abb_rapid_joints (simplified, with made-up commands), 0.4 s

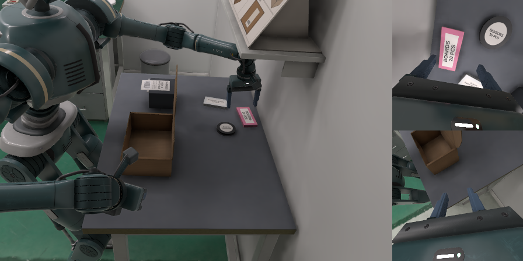R joints 36 90 -42 113 -52 67 -71, 367 -300 992, 7 67 -74, 99 -10 0, 46. L joints 68 36 -62 60 -115 91 -51, 598 315 890, 6 2 -100, -94 -33 -6, 97. Torso joints 400. Base. Camera 565 -784 1605, -10 77 -63, 98 19 8
T_ROB_R: MoveAbsJ [35.9,89.9,-41.5,112.9,-52.1,67.0,-71.3], v10, fine, tool0;
T_ROB_R: g_MoveTo 46.1;
T_ROB_L: MoveAbsJ [68.0,35.5,-61.9,60.5,-115.2,90.8,-51.1], v10, fine, tool0;
T_ROB_L: g_MoveTo 96.8;
Set_torso [400.4];
Set_base [0.0,0.0,0.0];

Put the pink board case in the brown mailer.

T_ROB_L: MoveAbsJ [68.2,27.4,-63.4,42.6,-116.4,83.8,-58.3], v200, fine, tool0;
T_ROB_L: g_MoveTo 90.1;
